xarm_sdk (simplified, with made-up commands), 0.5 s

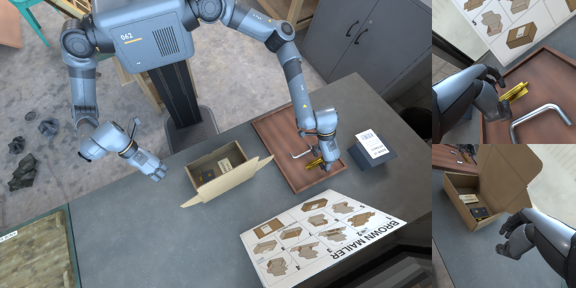R 491 -124 968, 0 -1 -100, 82 57 0, 23, tips 17 27 123, 25 67 125, 6 67 125, -14 67 121. L 628 510 835, 0 0 -100, -98 -17 0, 16, tips 17 -24 108, 26 -68 109, 6 -44 75, -13 -40 67. Base. Camera 770 68 1690, -38 5 -92, 30 95 -7
right.set_servo_cartesian([491.4, -123.5, 968.0, -179.7, 0.4, 125.0])
right.set_gripper_position(206)
right.move_thumb(17.2, 27.3, 123.3)
right.move_index(25.3, 66.9, 124.7)
right.move_middle(5.6, 67.3, 124.8)
right.move_ring(-14.4, 67.3, 120.7)
left.set_servo_cartesian([628.0, 510.4, 834.8, 179.9, 0.1, -80.0])
left.set_gripper_position(140)
left.move_thumb(17.3, -23.8, 108.1)
left.move_index(25.9, -68.5, 108.7)
left.move_middle(5.6, -43.8, 74.9)
left.move_ring(-13.1, -40.2, 66.8)
base.move(0.0, 0.0, 0.0)

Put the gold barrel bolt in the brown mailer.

right.set_gripper_position(211)
right.move_thumb(17.3, 26.9, 123.4)
right.move_index(25.1, 67.1, 124.7)
right.move_middle(5.6, 67.5, 124.8)
right.move_ring(-14.6, 67.3, 120.8)
left.set_servo_cartesian([628.7, 511.1, 828.6, 179.9, 0.1, -80.0])
left.move_thumb(17.4, -23.9, 108.3)
left.move_index(25.9, -68.3, 108.8)
left.move_middle(5.6, -43.8, 75.5)
left.move_ring(-13.1, -40.5, 67.1)
